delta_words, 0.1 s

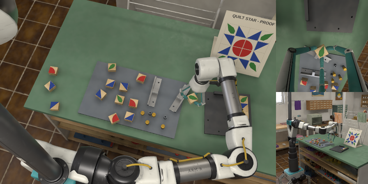R 257 1248 526, 0 100 0, -55 0 -83, 40, tips 0 -28 199, 20 12 199, -25 14 199. Base. Camera 1333, 0 91 41, 100 0 0

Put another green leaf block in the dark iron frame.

R right 64 near 33 cw 8 close 15t500507499i499499500m507492498
